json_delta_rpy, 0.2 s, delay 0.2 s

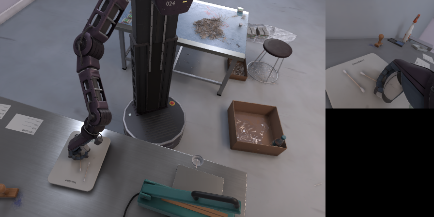R 478 -513 868, 38 -8 -92, -19 -98 1, 0, tips 14 33 90, 16 43 92, 6 37 58, -8 34 52, -18 34 46. Camera 859 -388 1650, -52 27 -81, 36 93 8

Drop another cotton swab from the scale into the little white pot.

{"arm": {"position": {"x": 0.0, "y": 6.7, "z": 9.4}, "rotation": {"roll": 0.5, "pitch": 3.0, "yaw": 7.7}}}
